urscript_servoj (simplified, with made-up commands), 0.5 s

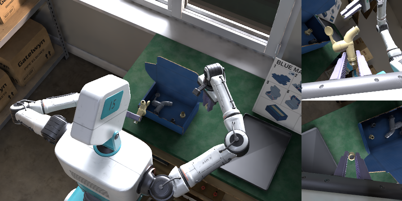R joints 106 35 -95 81 103 -95 -104, 526 -196 946, 0 1 -100, 49 87 1, 22. L joints 9 62 -36 121 146 -41 -31, 342 57 903, 9 -100 -3, -43 -7 90, 28. Torso joints 276. Base. Camera -399 -509 2549, 44 29 -85, 50 -86 -3
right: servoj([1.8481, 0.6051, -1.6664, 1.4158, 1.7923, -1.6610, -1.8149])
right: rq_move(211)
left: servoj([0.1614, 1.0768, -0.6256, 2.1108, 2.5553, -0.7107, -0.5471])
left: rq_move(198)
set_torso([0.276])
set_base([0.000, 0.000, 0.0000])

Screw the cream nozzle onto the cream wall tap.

right: servoj([1.8959, 0.4804, -1.5761, 1.5392, 1.8637, -1.7078, -2.0564])
right: rq_move(255)
left: servoj([0.1613, 1.0773, -0.6251, 2.1120, 2.5555, -0.7098, -0.5468])
left: rq_move(255)
